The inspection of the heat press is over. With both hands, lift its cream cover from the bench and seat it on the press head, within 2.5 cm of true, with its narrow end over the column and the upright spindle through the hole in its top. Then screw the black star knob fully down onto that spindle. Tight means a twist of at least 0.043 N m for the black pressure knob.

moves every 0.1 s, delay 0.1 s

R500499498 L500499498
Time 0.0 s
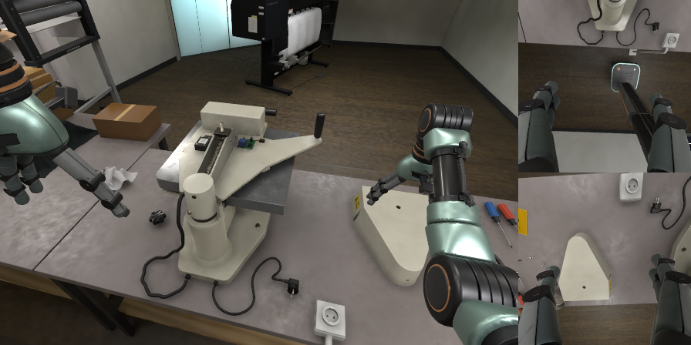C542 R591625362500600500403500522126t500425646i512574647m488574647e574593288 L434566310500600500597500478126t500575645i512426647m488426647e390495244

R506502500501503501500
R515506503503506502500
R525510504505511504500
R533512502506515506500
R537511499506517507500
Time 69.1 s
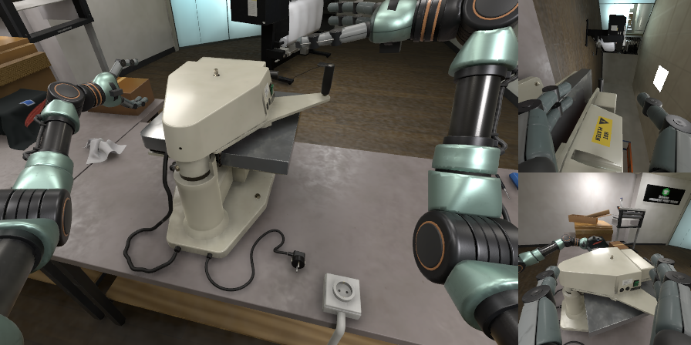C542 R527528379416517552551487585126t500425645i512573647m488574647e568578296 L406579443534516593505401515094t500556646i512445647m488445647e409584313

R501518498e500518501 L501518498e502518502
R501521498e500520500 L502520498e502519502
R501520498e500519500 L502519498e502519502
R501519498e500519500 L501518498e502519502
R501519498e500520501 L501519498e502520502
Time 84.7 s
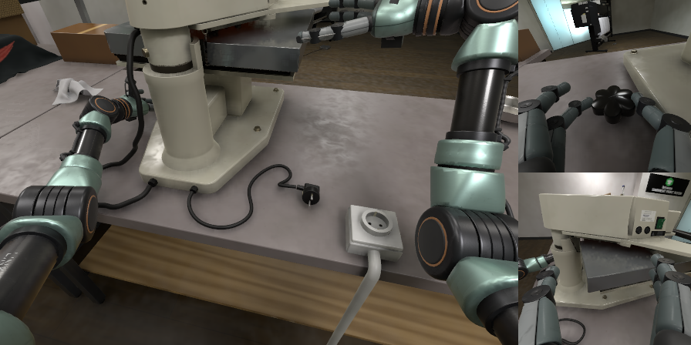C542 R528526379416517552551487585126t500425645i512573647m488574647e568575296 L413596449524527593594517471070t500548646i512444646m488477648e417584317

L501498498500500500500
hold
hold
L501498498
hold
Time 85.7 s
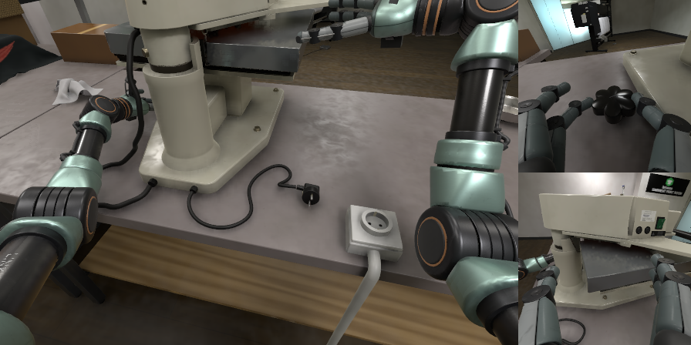C542 R527526379416517552550487585126t500425645i512573647m488574647e568575296 L413596449524528593594517471070t500548646i512444646m488477648e417584316

L497497493
L493496488
L489496481
L486496477
L485497474
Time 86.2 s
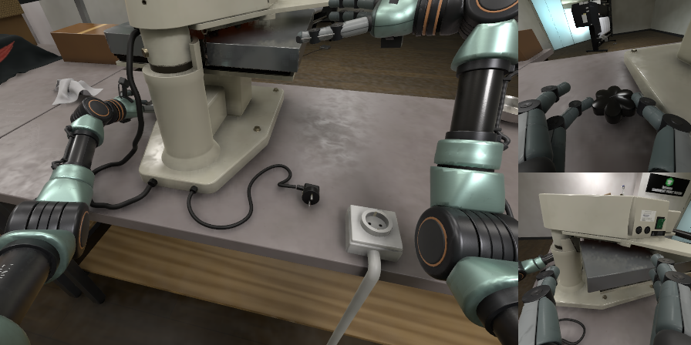C542 R527526379416517552550487585126t500425645i512573647m488574647e568575296 L409595443523528593594517471070t500548646i512444646m488477648e411592311

L485497474
L485498474
L485498476
L484498475
L485498476
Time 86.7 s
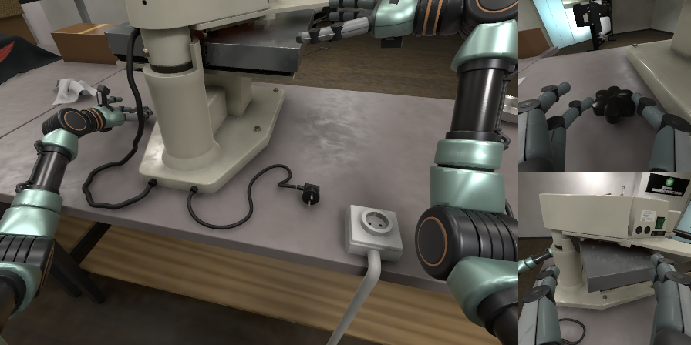C542 R527526380416517552550487585126t500425645i512573647m488574647e568575296 L400595430523528593594517471070t500548646i512444646m488477648e398597298

L489498481
L493499487
L497501493
L499503497
L501503499
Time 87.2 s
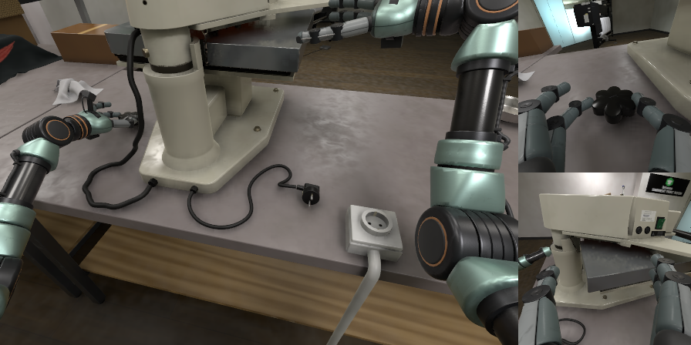C542 R527526380416517552550487585126t500425645i512573647m488574647e568575296 L397596424524527593594517471070t500548646i512444646m488477648e392598292

L501502499
hold
hold
hold
hold
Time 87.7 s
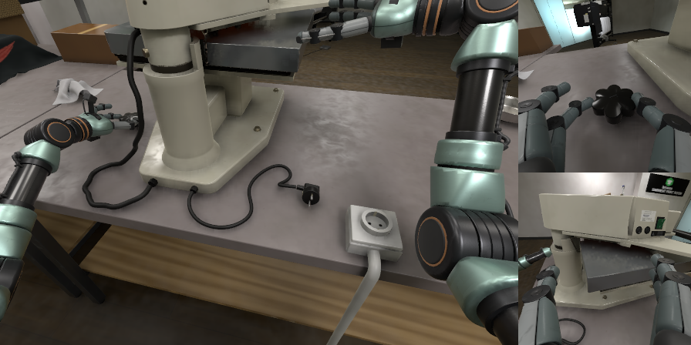C542 R527526380416517552551487585126t500425645i512573647m488574647e568575296 L397597424524527593594517471070t500548646i512444646m488477648e392598292

hold
L501499499
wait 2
Lt500499500m500503499
Lm500501500
Lt500501500i500499500m500499500
Lt500502500i500497500m500498500
Lt500504500i500496500m500496500
L501498499t500505500i500495500m500495500
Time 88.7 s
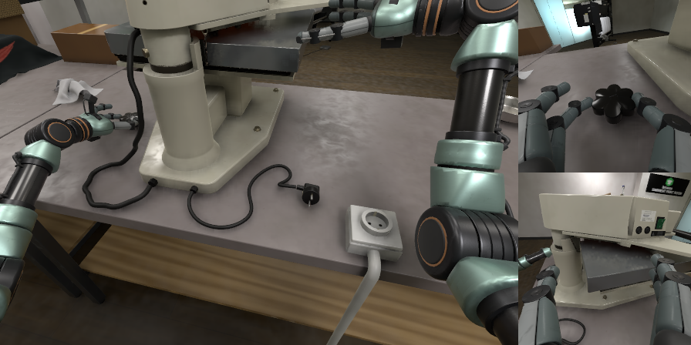C542 R527526380416517552551487585126t500425645i512573647m488574647e568575296 L397597424524528593594517471073t500549646i512442646m488475648e392598292

Lt500510500i500490500m500482499
Lt500506500i500494500m500476499
Lt500502500i500499500m500475499
Li500505500
Li500506500m500492499
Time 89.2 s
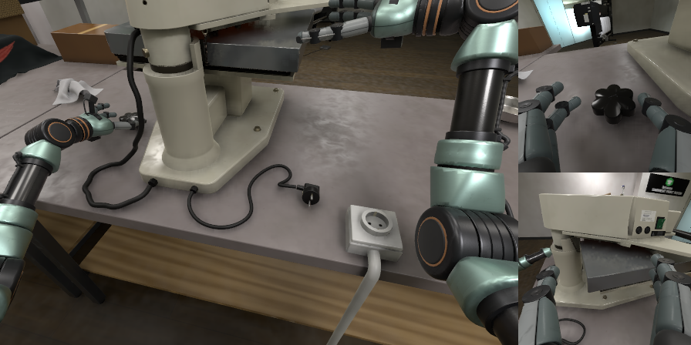C542 R527526380416517552551487585126t500425645i512573647m488574647e568575296 L397597425524528593594517471097t500557646i512435647m488450647e392598293

Li500506500
Li500507500
L501498499
L502497498
L503492495
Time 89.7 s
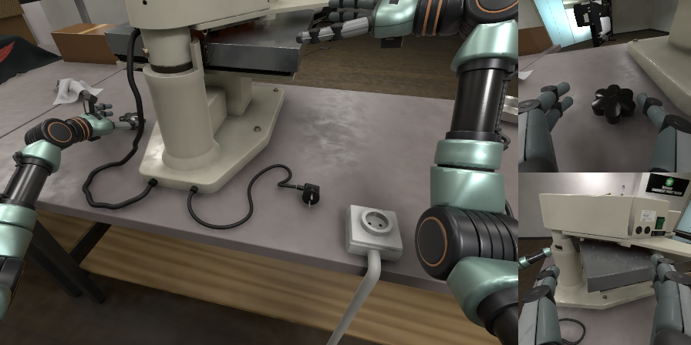C542 R527526380416517552551487585126t500425645i512573647m488574647e568575296 L397597425524527593594517471093t500556646i512445647m488446647e392598293

L503487492499500500500
L501486492494500501500
L499489493488501501500
L499490493485501501500
L499491493484501501500
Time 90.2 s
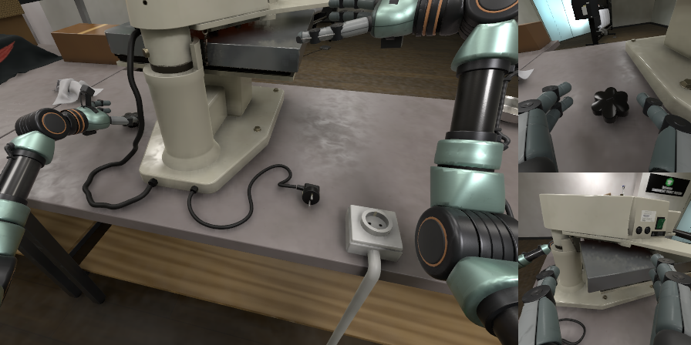C542 R527526380416517552551487585126t500425645i512573647m488574647e568575296 L397592422524538589594514469093t500556646i512445647m488446647e391594295

L499491493483501501500
L499491493484501501500
L499491493484501501500
L499491493484501501500
L499491493484501501500
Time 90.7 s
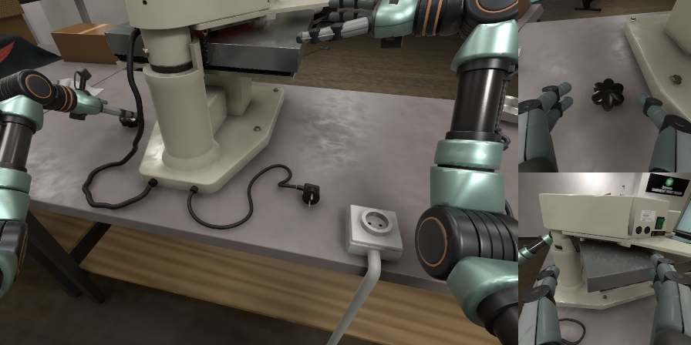C542 R527526380416517552551487585126t500425645i512573647m488574647e568575296 L396589418525563574593506464093t500556646i512445647m488446647e397585305

L500492494485501501500
L501494495490501501500
hold
hold
hold
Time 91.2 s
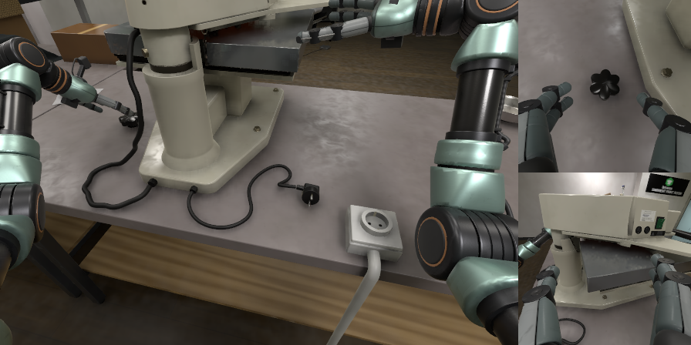C542 R527526380416517552551487585126t500425645i512573647m488574647e568575296 L396587416525575561592500462093t500556646i512445647m488446647e401578311

hold
hold
L503506504t500493500i500505500m500505500
L505514510t500491500
L506517512500501500500i500505500m500505500
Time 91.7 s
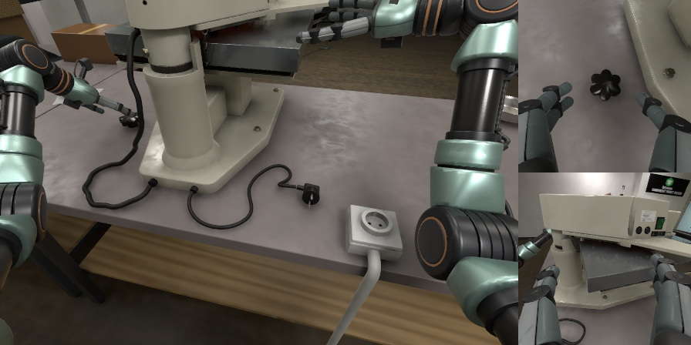C542 R527526380416517552551487585126t500425645i512573647m488574647e568575296 L397590418525575561592500462085t500551646i512448647m488449646e403578312

L505516512t500499500i500505500m500505500
L505515511i500505500m500505500
L505514509t500501500
L504510506t500498500
L503505503t500499500i500502500m500502500
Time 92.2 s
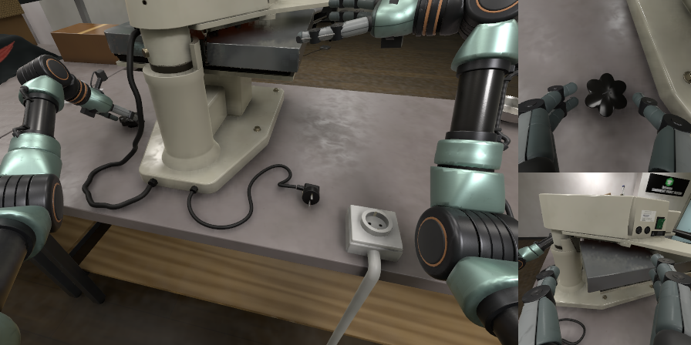C542 R527526379416517552551487585126t500425645i512573647m488574647e568575296 L399599424526575561592500461078t500549646i512454646m488454646e408576315

L502502501t500495500i500505500m500505500
Lt500499500i500502500m500502500
Lt500493500i500505500m500504500
Lt500500499i500498500m500497500
Lt500498500i500504500m500504500
